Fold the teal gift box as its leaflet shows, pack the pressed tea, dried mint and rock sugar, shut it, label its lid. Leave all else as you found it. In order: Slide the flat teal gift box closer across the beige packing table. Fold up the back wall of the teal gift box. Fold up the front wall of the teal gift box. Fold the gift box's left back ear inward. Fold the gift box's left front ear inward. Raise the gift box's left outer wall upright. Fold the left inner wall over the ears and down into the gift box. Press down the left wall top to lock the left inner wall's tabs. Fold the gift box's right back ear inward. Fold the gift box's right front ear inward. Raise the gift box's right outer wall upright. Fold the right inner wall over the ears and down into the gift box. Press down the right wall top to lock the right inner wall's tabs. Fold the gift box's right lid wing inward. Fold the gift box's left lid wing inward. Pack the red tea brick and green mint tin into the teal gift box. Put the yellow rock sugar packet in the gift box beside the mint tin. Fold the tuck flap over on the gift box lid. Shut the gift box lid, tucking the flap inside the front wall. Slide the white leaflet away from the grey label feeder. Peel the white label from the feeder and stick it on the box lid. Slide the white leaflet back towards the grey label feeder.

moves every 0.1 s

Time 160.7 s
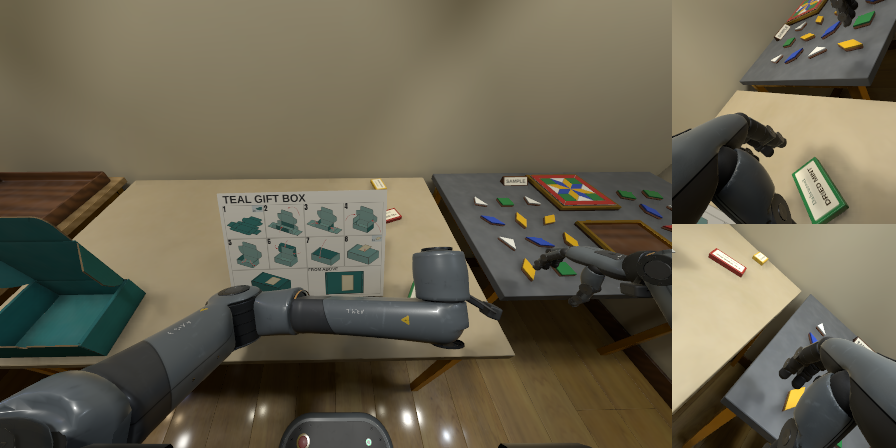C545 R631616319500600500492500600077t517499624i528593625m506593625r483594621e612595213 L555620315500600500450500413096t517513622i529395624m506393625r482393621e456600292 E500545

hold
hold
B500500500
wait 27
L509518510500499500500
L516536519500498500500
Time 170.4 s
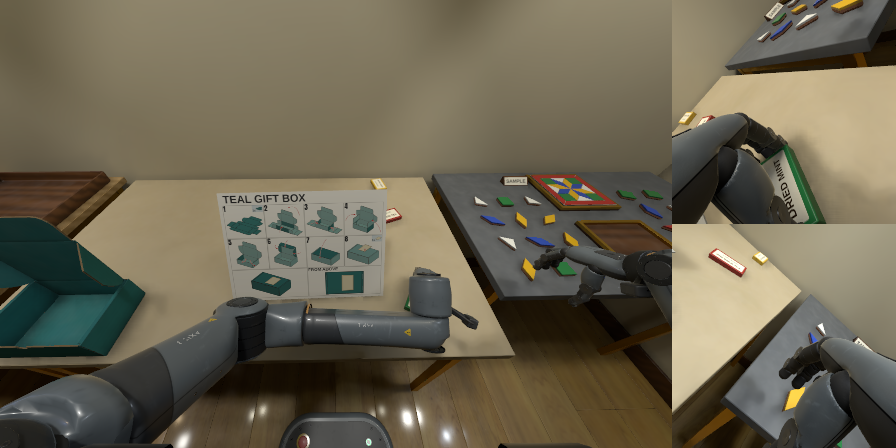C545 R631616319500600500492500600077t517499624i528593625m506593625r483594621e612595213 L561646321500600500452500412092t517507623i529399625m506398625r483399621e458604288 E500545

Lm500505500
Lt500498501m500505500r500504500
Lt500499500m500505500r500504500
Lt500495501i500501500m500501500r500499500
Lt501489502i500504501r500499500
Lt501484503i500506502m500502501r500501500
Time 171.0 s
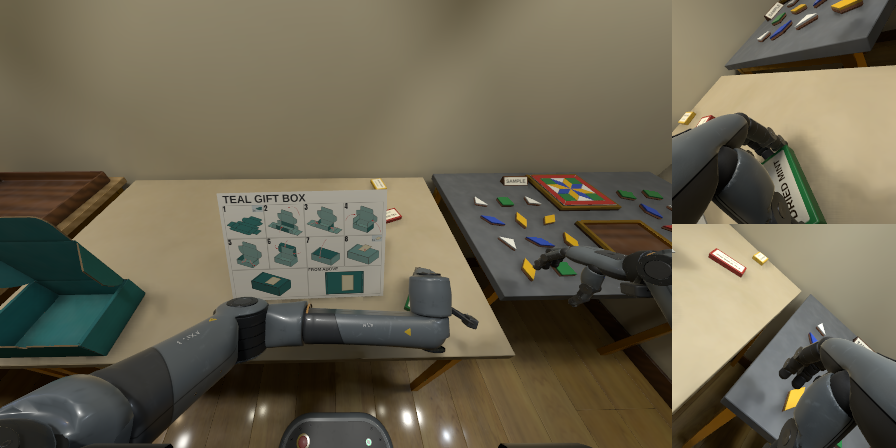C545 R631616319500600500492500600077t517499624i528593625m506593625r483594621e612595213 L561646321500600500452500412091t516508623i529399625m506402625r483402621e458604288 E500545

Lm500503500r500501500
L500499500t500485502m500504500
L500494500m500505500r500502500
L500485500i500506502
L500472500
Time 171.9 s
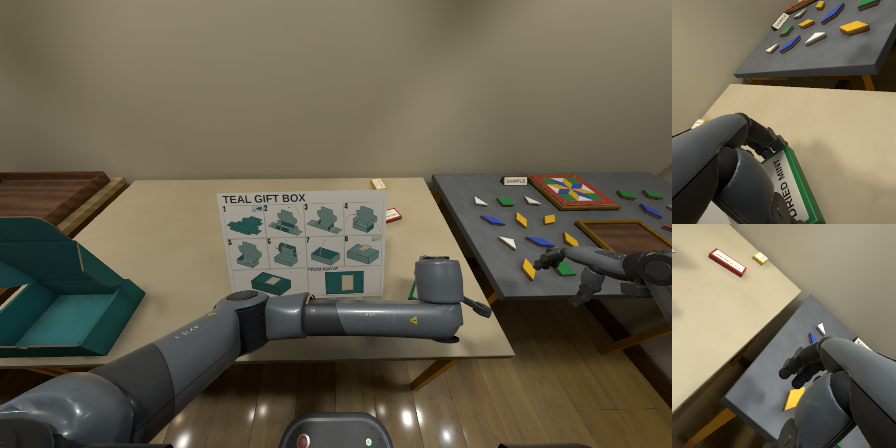C545 R631616319500600500492500600077t517499624i528593625m506593625r483594621e612595213 L561633322500600500452500412088t516505624i528400625m506402625r483401621e459602290 E500545

hold
R497500503 L498500498500501500500
R484500517500499500500 L489499491500506500500
R470500534500498500500 L478499483500512500500t501486502r500503501e469503503
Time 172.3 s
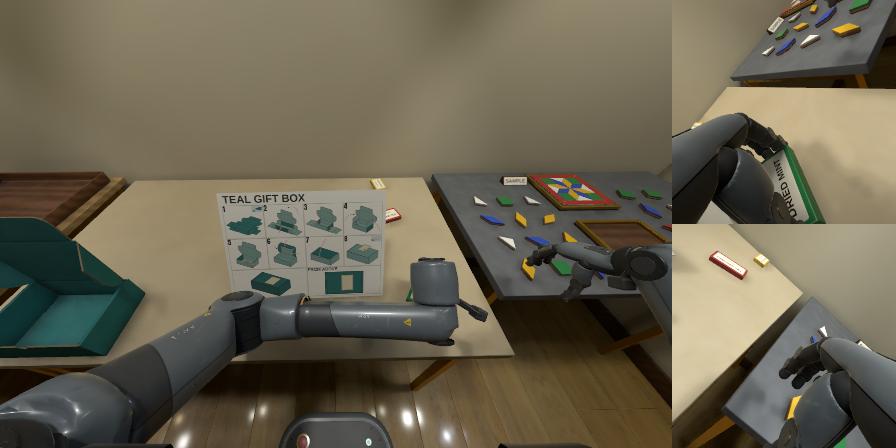C545 R628617322500600500491500600077t517499624i528593625m506593625r483594621e613595215 L559633320500600500449500414088t516505624i528400625m506402625r483401621e457602290 E500545

R462500543 L472499480500516500500
R461501543500498500500 L471498481499516500500
R462501543501497500500 L470499481499516501500
R463500543 L469499483500516501500
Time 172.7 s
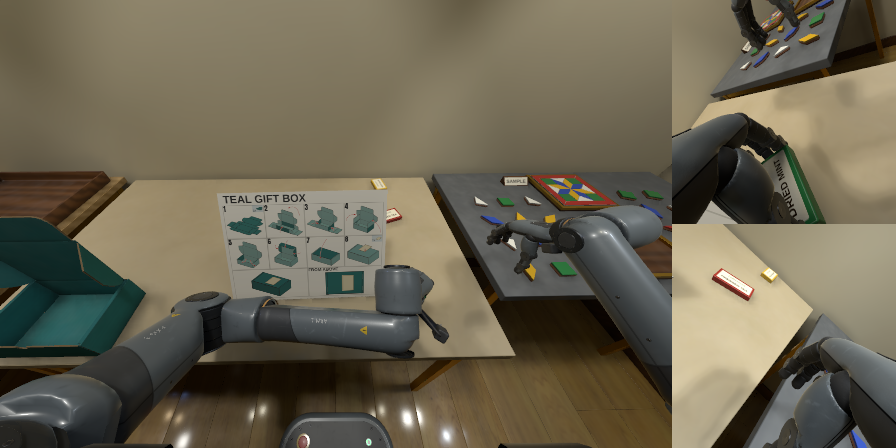C545 R610617342500600499487501599077t517499624i528593625m506593625r483594621e616594231 L545632311500600500429500430088t516505624i528400625m506402625r483402621e440603290 E500545

R463500542501498500500 L464500487500516500500
R461501543501498500500 L458501492499516500500
R461501543501497500500 L454502494499515500500
R461501543501497500500 L456502496499514500500e451483490
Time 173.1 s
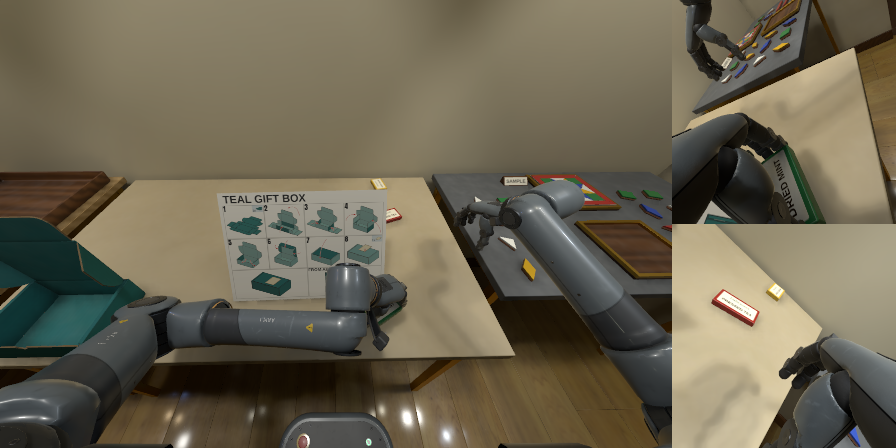C545 R594617361500600499484501599077t517499624i528593625m506594625r483594621e615594250 L528633307501600500415501448088t516505624i528400625m506402625r483402621e420601287 E500545

R461502542501497500500 L473501497500509501500e469486495
R461504541501497500500 L491500499500503501500
R461507539501496500500
R459509538501495501500
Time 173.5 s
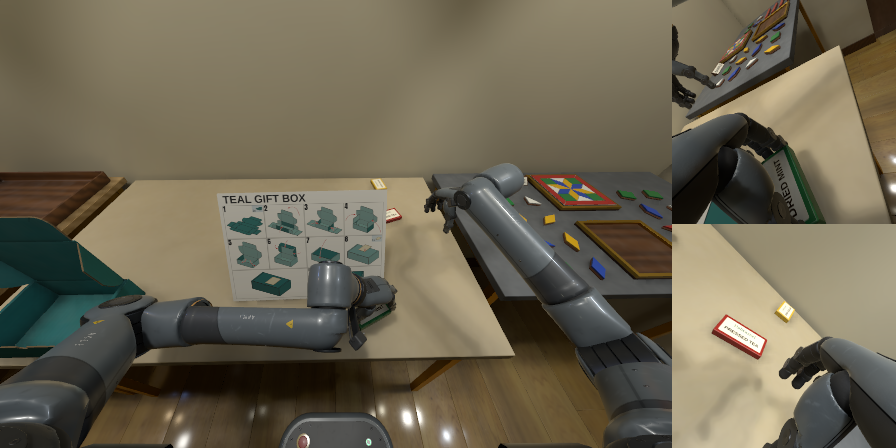C545 R578620378500600499479501598077t517499624i528593625m506594625r483594621e606595268 L523633306500600500412500453088t516505624i528400625m506402625r483402621e412597285 E500545

R457510538501495501500
R456511537501494500500
R457511536501494500500
R457512536501494500500
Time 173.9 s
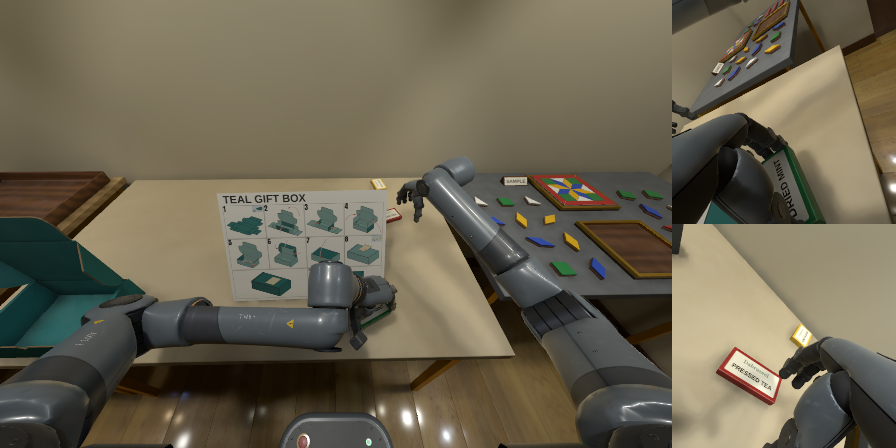C545 R562623392500600499472501596077t517499624i528593625m506594625r483594621e594594284 L523633306500600500412500453088t516505624i528400625m506402625r483402621e412597286 E500545

R459514535501495500500
R462517531501495500500
R474527521
R487534510501498501500
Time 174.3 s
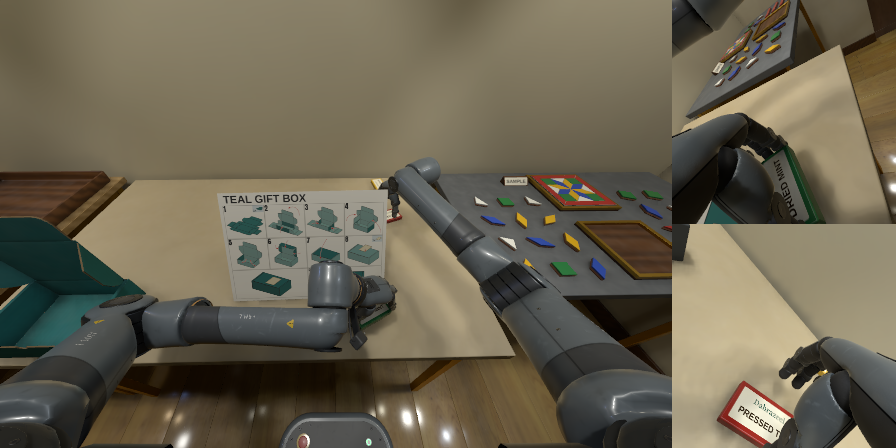C545 R547633405501600500466501594077t517499624i528593625m506594625r483594621e579590296 L523633306500600500412500453088t516505624i528400625m506402625r483402621e413597286 E500545

R497525502
R500510499
R500502499500500500500
hold
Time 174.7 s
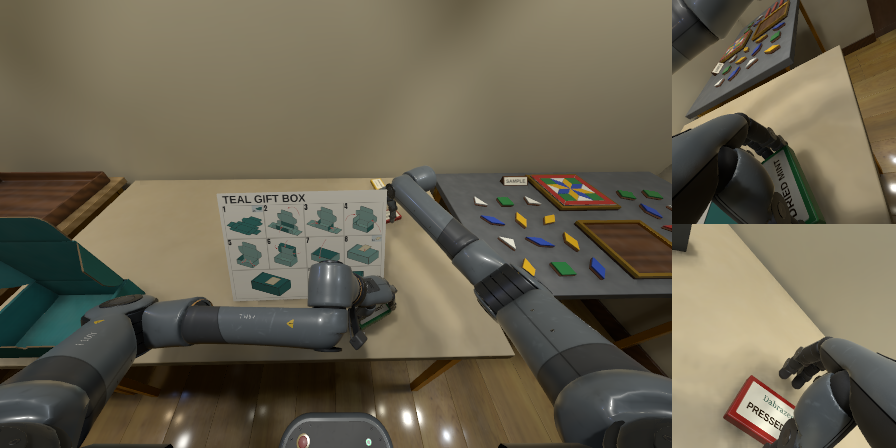C545 R547638405500600500465500594077t517499624i528593625m506594625r483594621e576591296 L523633307500600500412500453088t516505624i528400625m506402625r483402621e412597286 E500545

R499500500
hold
hold
R504503505500499500500
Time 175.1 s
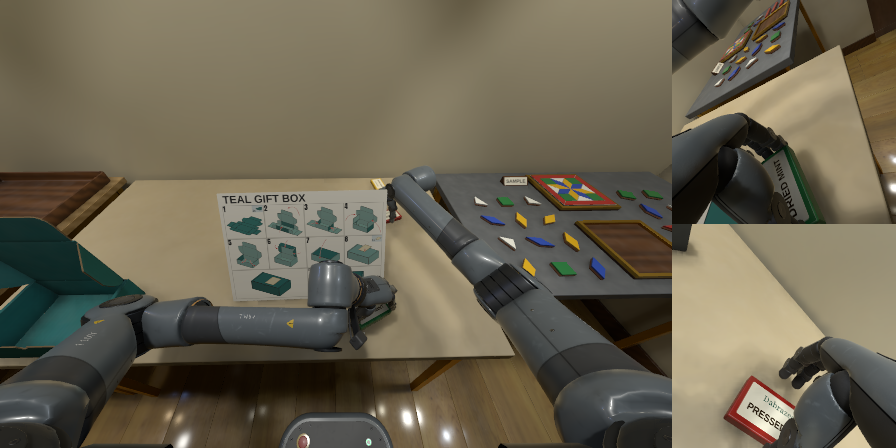C545 R547638405500600500465500594077t517499624i528593625m506594625r483594621e576591296 L523633306500600500412500453088t516505624i528400625m506402625r483402621e412597286 E500545

R507508510500498500500
R505513508
R502516503
R501514500
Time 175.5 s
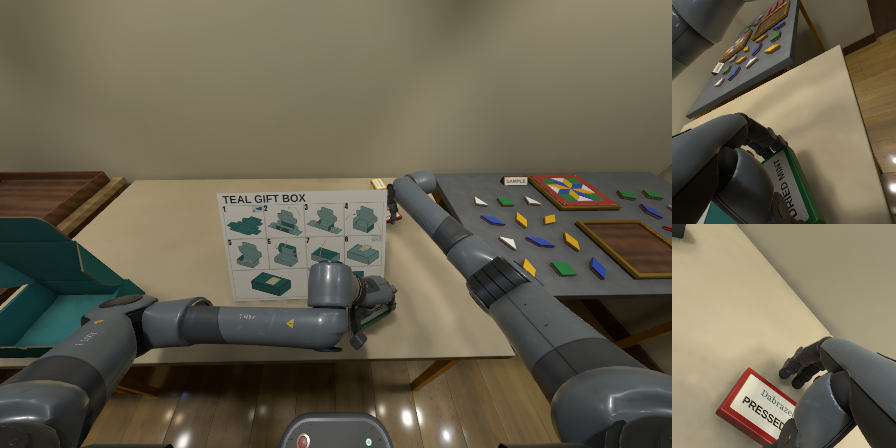C545 R549644408500600500464500593077t517499624i528593625m506594625r483594621e573589298 L523633306500600500412500453088t516505624i528400625m506402625r483402621e412597286 E500545

R501511499
R500506500 Li500505501r500502500
hold
Rm500501500
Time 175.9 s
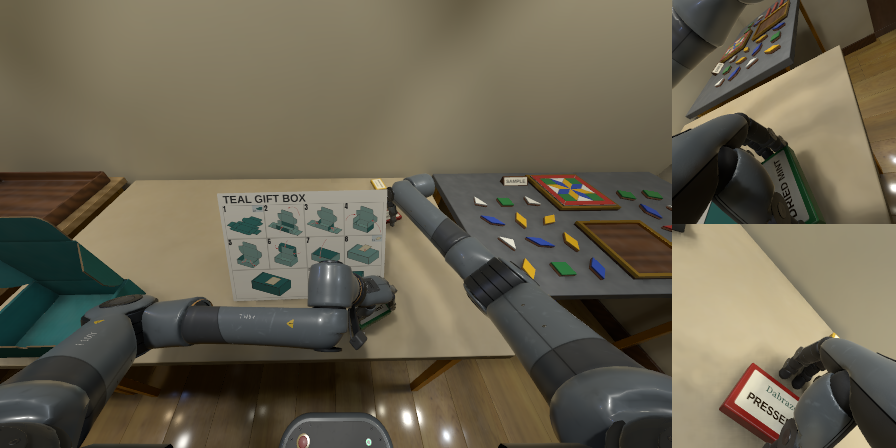C545 R549646408500600500464500593077t517499624i528593625m506593625r483594621e572590298 L523633307500600500412500453088t516505624i528400625m506402625r483402621e412597286 E500545

Rt500503500i500497500m500498500r500497500
Rt500505500i499495500m500495500r500495500
Rt500505500i499495500
Rt500505500i499495500m500495500r500495500
Rt500505500i499495500m500495500r500495500
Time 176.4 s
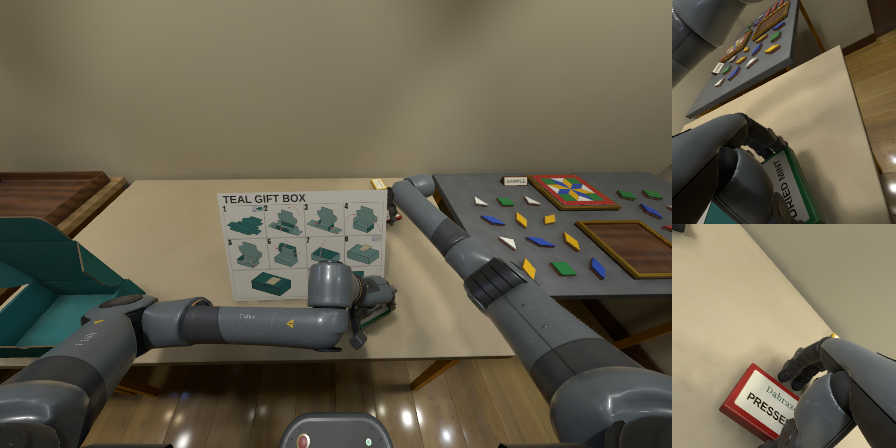C545 R549646408500600500464500593067t517504624i527588625m506590625r484588621e572590298 L523633307500600500412500453088t516505624i528400625m506402625r483402621e412597286 E500545

Rt500505500i499495500m500495500r500495500
Rt500505500i499495500m500495500r500495500
Rt500504500i500495500m500495500r500495500
Rt500504500i500495500m500495500r500495500
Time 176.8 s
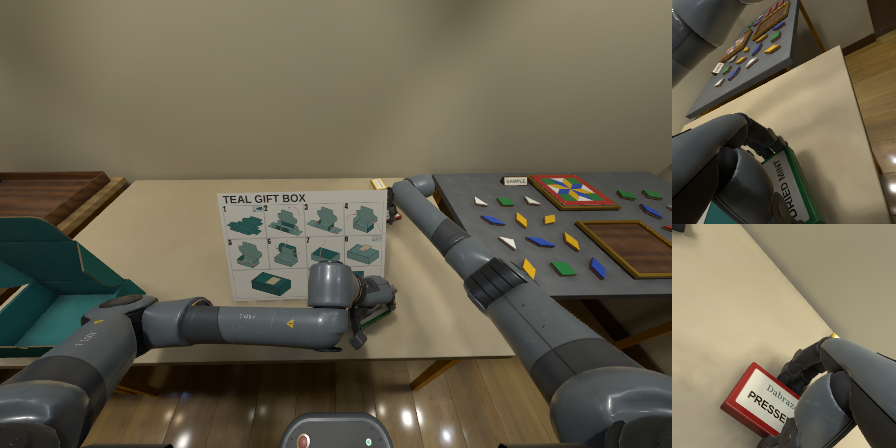C545 R549646408500600500464500593057t517510624i527582625m506585625r484582621e572590298 L523633307500600500412500453088t516505624i528400625m506402625r483402621e412597286 E500545

Rt500504500i500495500m500495500r500495500
Rt500499500i500499500m500495500r500499500
Rm500495500r500501500
Rt500501500m500500499r500499500
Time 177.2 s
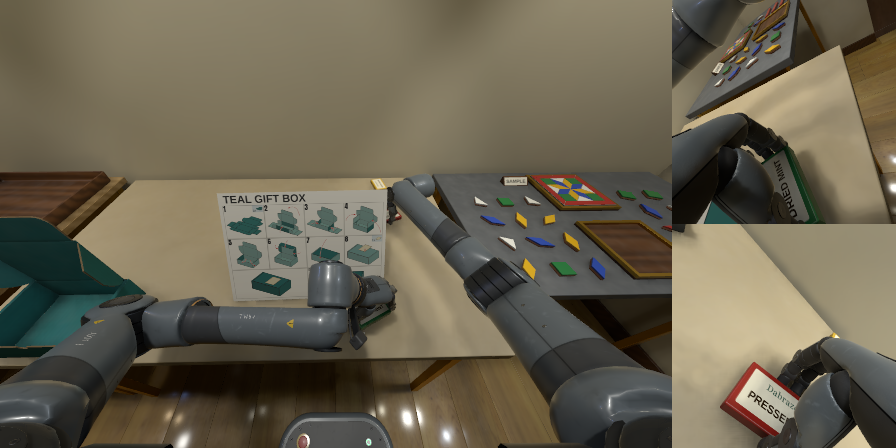C545 R549646408500600500464500593054t517510624i527581625m506580625r484580621e572590298 L523633307500600500412500453088t516505624i528400625m506402625r483402621e412597286 E500545

Rt500507500i500497500r500499500
Rt500512500i500494500m500499500 Lt502486502i500504501
Rt501515499i499492499m500496500r500498500
R500500499t501513499
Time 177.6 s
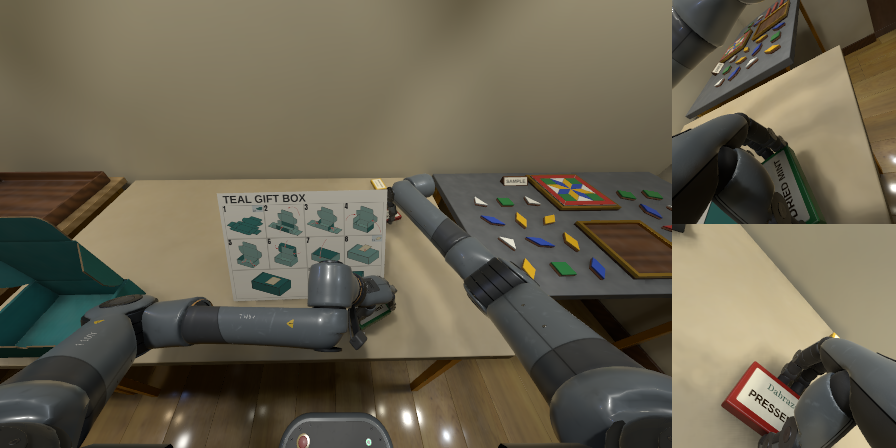C545 R549646408500600500464500593051t517512624i527580625m506580624r484580621e572590298 L523633307500600500412500453088t517506624i528400625m506403625r483402621e412597286 E500545

R500494499i499491499m500494499
R500485500
R500471501m500495499r500497499
R499462500t500513498
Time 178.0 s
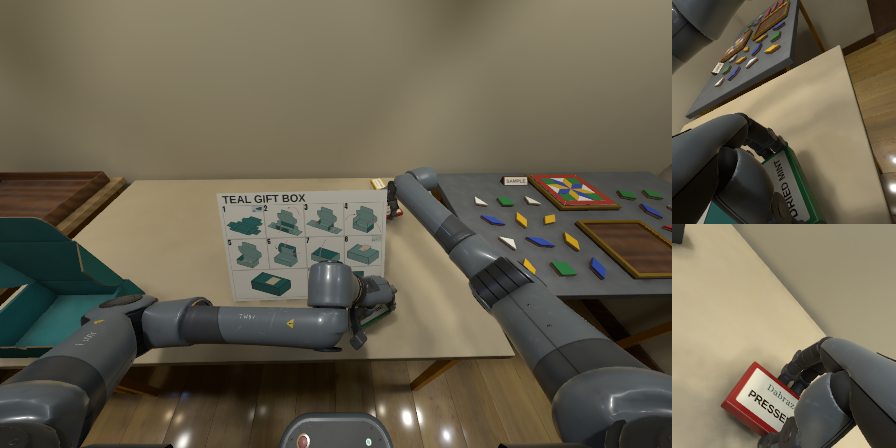C545 R549640408500600500464500593051t517512624i527580625m506580624r485579621e574589298 L523633306500600500412500453088t517506624i528400625m506403625r483402621e412597286 E500545

R500472500
Lt500486502i501504501r500502500
R500499500
hold
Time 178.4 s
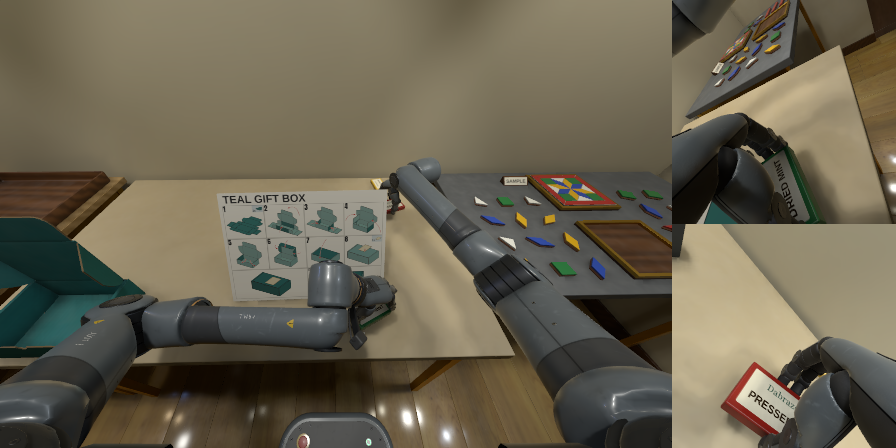C545 R549633408500600500464500593051t517511623i527579625m506579624r485579621e576588298 L523633306500600500412500453088t517506624i528400625m506403625r483402621e412597286 E500545

R502498497
R515492485500503500500 Lt500486502i501503501r500503501
R529486472500506500500
R537483465500507500500
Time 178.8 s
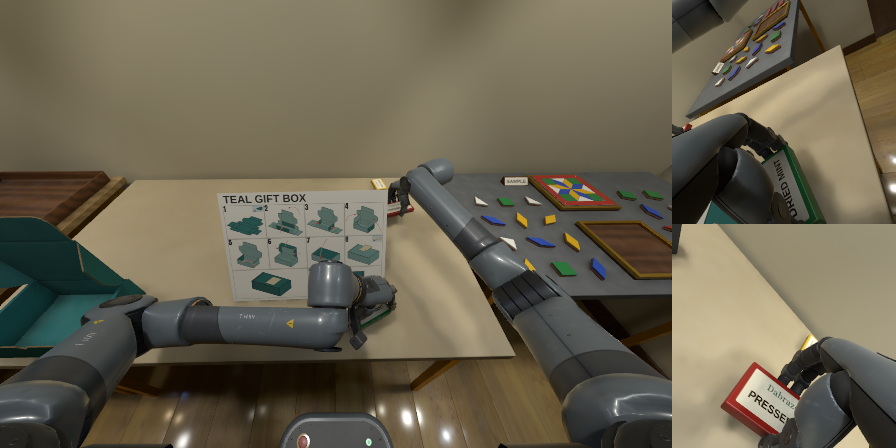C545 R557629400500600500469500595051t517511623i526579625m506579624r485579621e584591293 L523633306500600500412500453088t517505624i528399625m506402625r483402621e412597286 E500545

R537482463500507500500 Li501504501r500502500
R534484462500507500500
R532486460499506500500
R529489457499505500500 Li501504501
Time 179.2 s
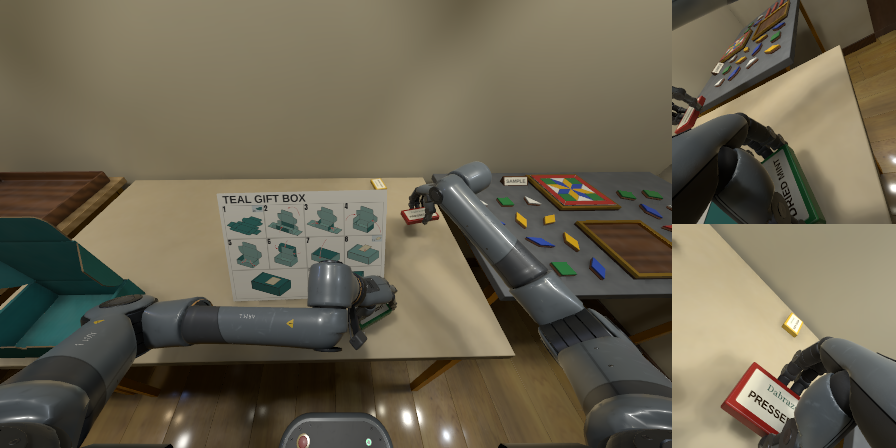C545 R571622384500600501478499598051t517511623i526579625m506579624r485579621e598596278 L523633306500600500412500453088t517505624i528400625m506402625r483402621e412597286 E500545

R526492455499505501500 Li501504501r500503501
R522495452499505501500e526503456 Li501504501r500503501
R520497450499505500500 Lt499487502i501504501r500503501
R518498449499505500500 Li501504501r500502500
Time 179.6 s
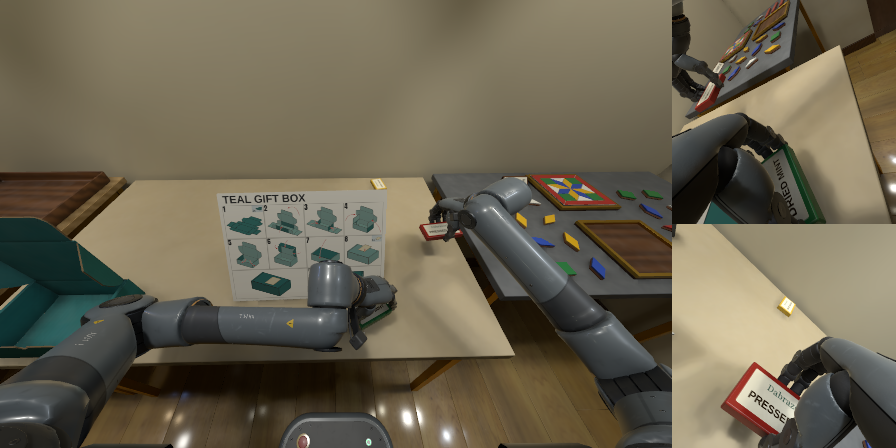C545 R580621364500600501485499599051t517511623i526579625m506579624r485579621e609598259 L523633306500600500412500453087t516504624i528400625m506402625r483401622e412597286 E500545

R518498449499504500500 Li501504501
R519498449499504500500 Li501504501r500502500
R517498452499504500500 Li501504501r500503501
R511499470499503500500 Lt500488502i501504501
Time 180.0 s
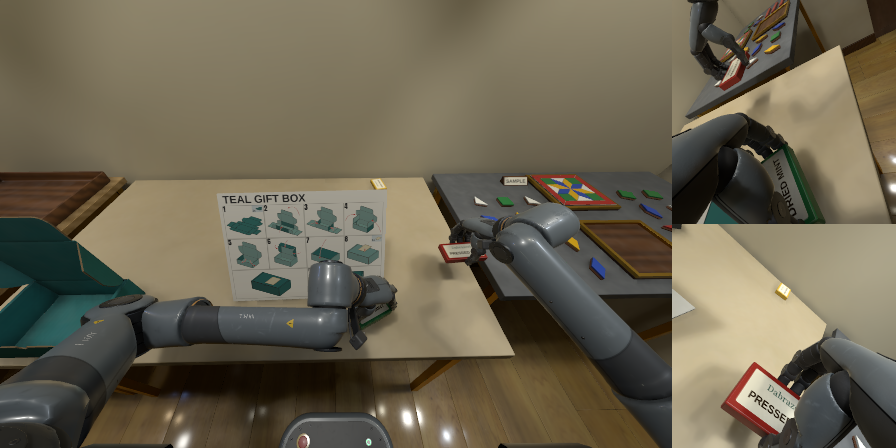C545 R587620344500600500491500600051t517511623i526579625m506579624r485579621e614598238 L523633307500600500412500453087t516504624i528400625m506401625r483401621e412597286 E500545

R504500488t502514499m500496500r500498500 Li501504501r500503501
L499500501i501504501r500502500
Li501504501
Li501504501
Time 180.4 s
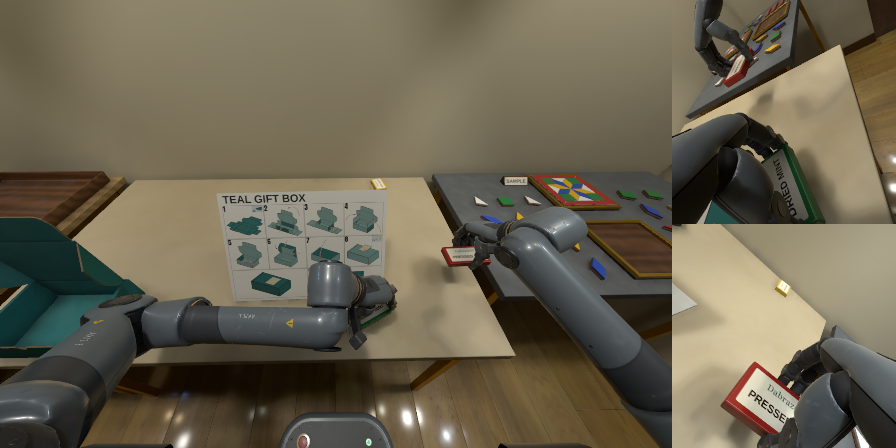C545 R588620342500600500492500600051t517511623i526579625m506579625r485579621e614597234 L523633306500600500412500453088t516504624i528400625m506401625r483401621e412597285 E500545

Lt501488502i501504501r500503501
Li501504501r500503501
R500499500 Li501504501r500503501
Li501504501r499502500
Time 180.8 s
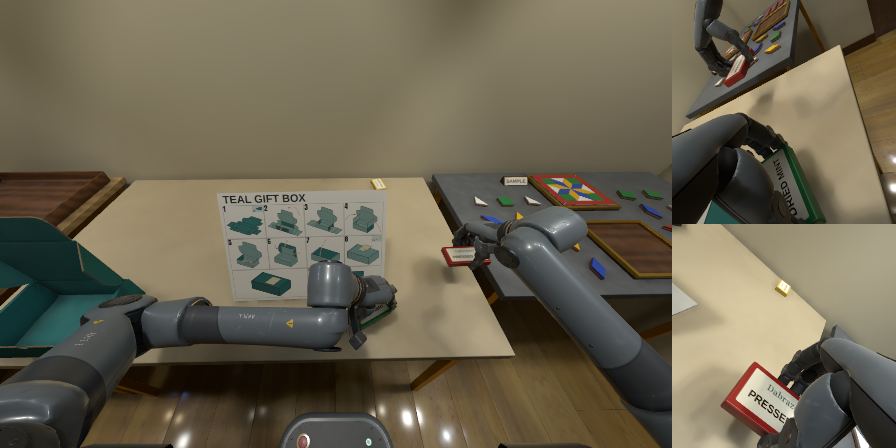C545 R588620342500600500492500600051t517511623i526579625m506579625r485579621e614597235 L523633307500600500412500453088t517504624i528400625m506401625r483401622e412597286 E500545

Li501504501r499501500
Li501504501r499502500
Li501504501
Lt499488501i501504501m500506500r500503500 B500500498
Rt500514499 Li501504501r500503500 B499500493
Li501504501r500503501 B498500486
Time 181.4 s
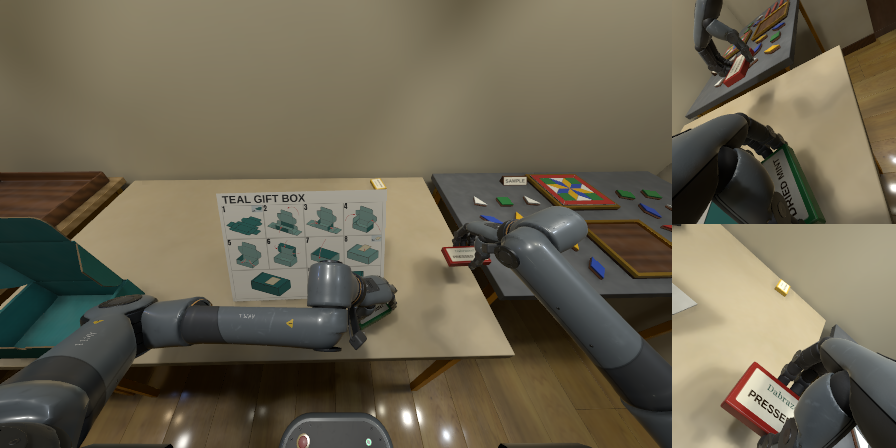C545 R588620342500600500492500600051t517511623i526579625m506579625r485579621e614597235 L523633306500600500412500453087t516504624i528400625m506401625r483401621e412597285 E500545

Lt500488502i501504501r500503501 B497500477
Li501503501r500503501 B496500469
L501500499i501503501r499502500 B494500462
R501499499 Li501504501r499502500 B493500456
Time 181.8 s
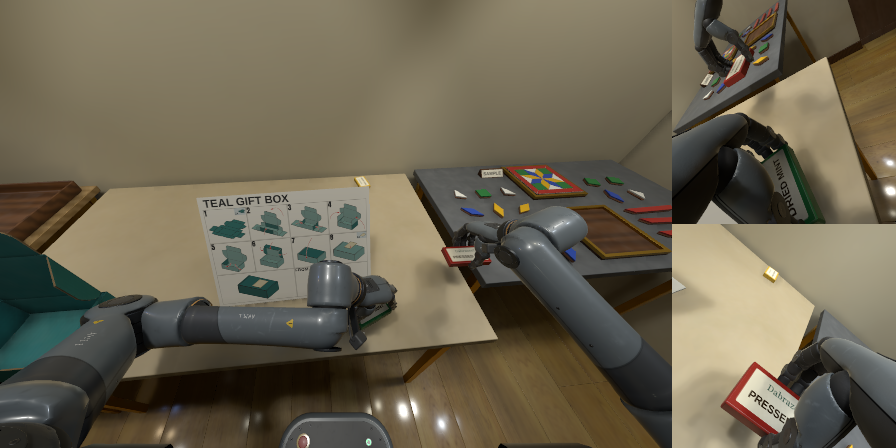C545 R588620342500600500492500600051t517511624i526579625m506579625r485579621e615597233 L523633306500600500412500453088t516504624i529399625m506402625r483401622e413597286 E500545

Li501505501r499502500 B493500451
Li501504501r500503500 B492500444
Li501503501r500503501 B491501438
R500500499 L501499500i501503501r500503501 B490501433
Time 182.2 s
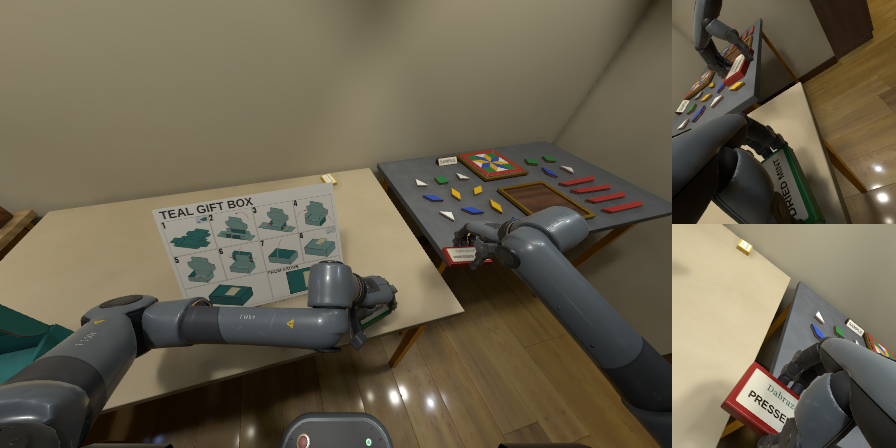C545 R588620342500600500492500600051t517511624i526579625m506579625r485579621e614597234 L523633306500600500412500453088t516504624i529399625m506401625r483401621e412597285 E500545

L501499499i501504501r500503501 B490501429
Li501505502r499502500 B489501426
Li501504501r499502500 B488501421
R500499499 Li501504501r499502500 B488501419
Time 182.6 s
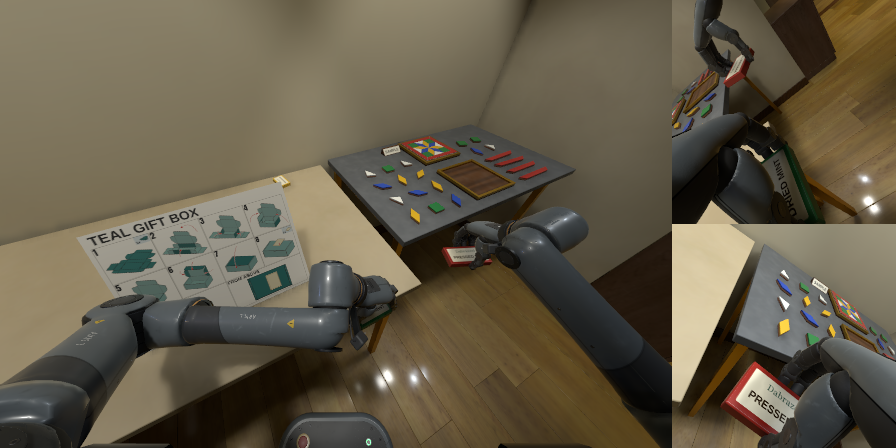C545 R588620342500600500492500600051t517511624i526579625m506579625r485579621e615597230 L523633306500600500412500453088t516504624i529399625m506401625r483401622e414597287 E500545

Li501504501r499503500 B488501416
Lt501488502i501504501r499503500 B487501415
Li501504501r499503501 B487501414
Lt501487502i501504501r499503501 B487501413
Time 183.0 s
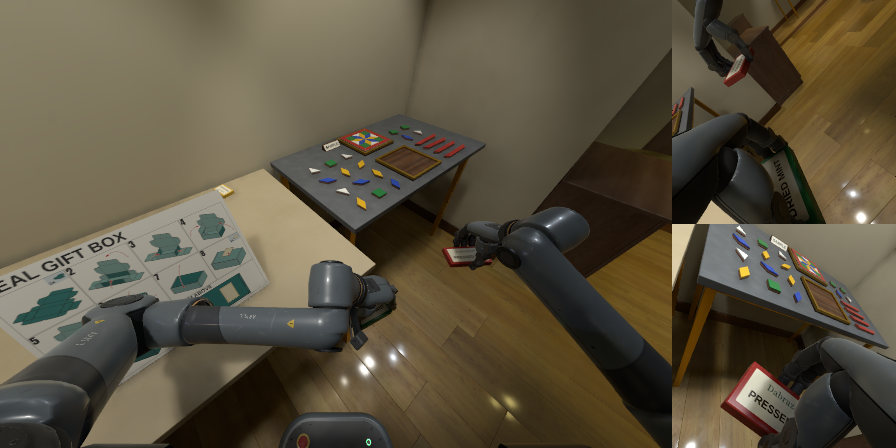C545 R588620342500600500491500600051t517511624i526579625m506579625r485579621e614597234 L523633306500600500412500453088t516505624i528399625m506402625r483402621e412597286 E500545

Li501503501r499503501 B488501414
Li501503501r499501500 B488501416
Li501503501r499501500 B488501418
Li501504501r499501500 B488501421
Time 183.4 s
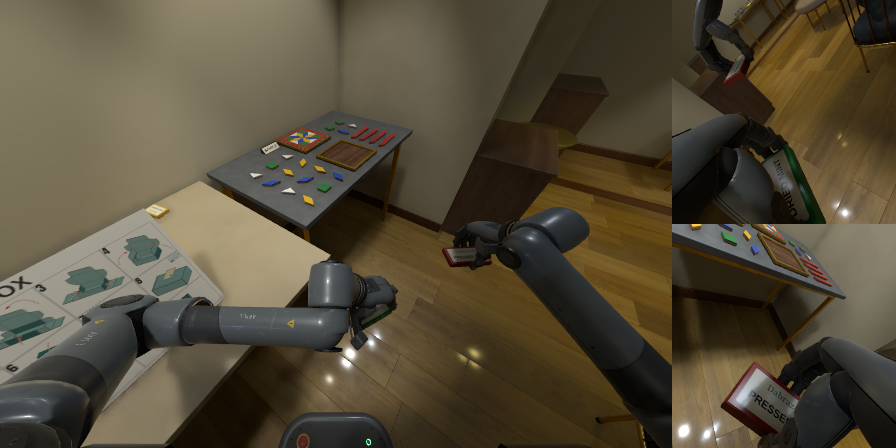C545 R588620342500600500492500600051t517511624i526579625m506579625r485579621e614597234 L523633306500600500412500453088t517505624i529399625m506402625r483401621e412597286 E500545

Li501504501r499502500 B489501425
Li501504501r499502500 B490501429
Li501504501r499503501 B490501432
Li501504501r499503501 B491501438
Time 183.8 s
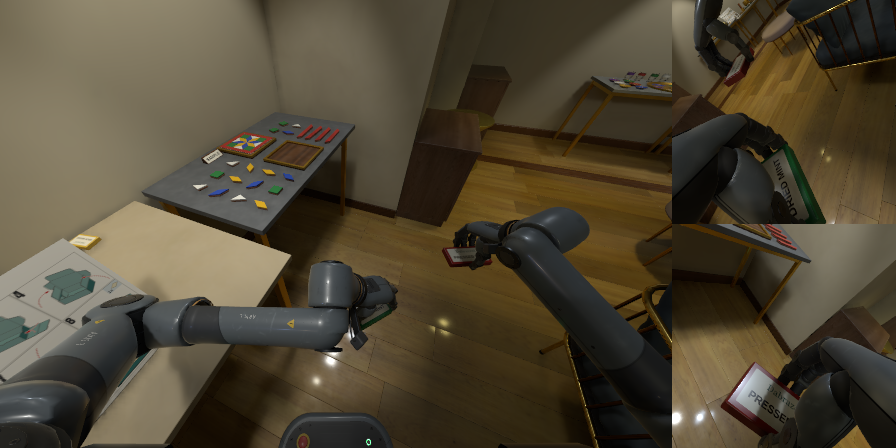C545 R588620342500600500492500600051t517511624i526579625m506579625r485579621e614597234 L523633306500600500412500453088t517504624i528399625m506402625r483401621e412597286 E500545

Li501504501r499503501 B491501444
Li501503501r499502500 B492501450
R499499501 Li501503501r499502500 B493501456
Lt500488502i501504501r499502500 B495501463
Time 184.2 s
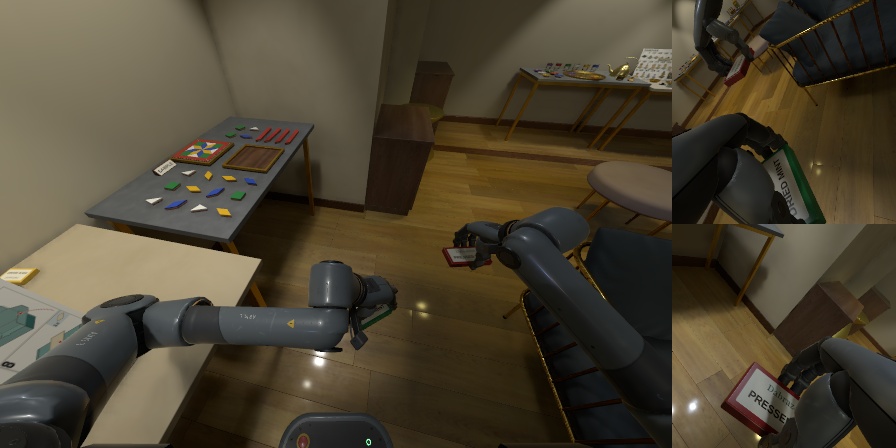C545 R588620342500600500492500600051t517511624i526579625m506579625r485579621e614597235 L523633307500600500412500453088t517504624i529399625m506402625r483401622e412597286 E500545

R499500501 L499500501i501505501r499502500 B496501469
Li501504501r499502500 B497501477
Li501503501r499503501 B498501484
R498499500 L499500500i501503501r499503501 B499501492
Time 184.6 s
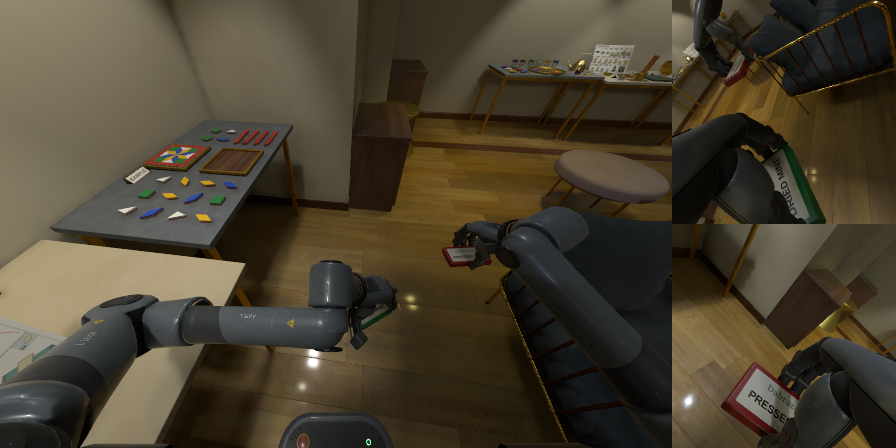C545 R588620342500600500492500600051t517511624i526579625m506579625r485579621e614597235 L523633307500600500412500453088t517504624i529399625m506401624r483401621e412597286 E500545

Li501504501r499503501 B498501497
Li501505501r499502500 B493501500
Li501504501r499502500 B486501500
Li501504501r499502500 B478500502
